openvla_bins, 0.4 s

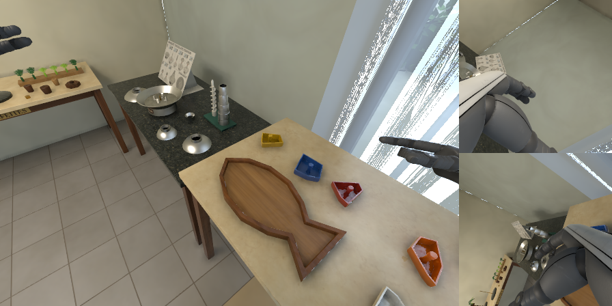R 284 -7 334, -95 -27 14, 23 -36 91, 51, tips 15 1 126, 15 91 126, 6 43 75. L -327 -157 284, 92 -37 14, 35 57 -74, 96, tips 15 12 123, 21 -106 124, 4 -106 125. Base. Camera 610, 0 -73 -69

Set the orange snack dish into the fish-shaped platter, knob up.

148 135 154 99 169 156 91 128 136 128 128 116 128 128 128 128 128 128 128 128 128 128 255 128 128 128 128 128 128 128 128 128 128 128 128
